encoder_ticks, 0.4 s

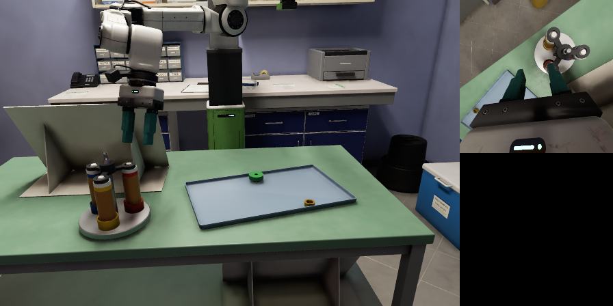R joints 67 92 -99 81 -100 66 41, 887 -257 219, 32 -14 -94, -40 -92 0, 47. Torso joints 541. Base. Camera 1651 -84 470, -93 5 -36, 7 100 -2
2813,3095,926,2974,911,2800,2518,47,541,0,0,2048

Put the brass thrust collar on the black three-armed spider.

2751,3084,904,3075,862,2791,2595,47,541,0,0,2048
